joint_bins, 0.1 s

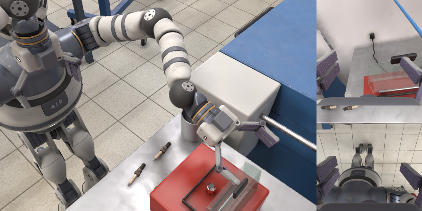R joints 163 18 74 80 -32 -107 62, 272 -70 310, 0 0 -100, 0 -100 0, 120. L joints 129 20 57 69 -131 -38 73, 709 148 222, 96 0 -28, -5 -98 -17, 120. Torso joints 435. Camera 800 -271 825, -46 49 -74, 73 69 0

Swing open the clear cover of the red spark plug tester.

128 128 128 128 128 128 128 255 128 128 128 128 128 128 128 255 128
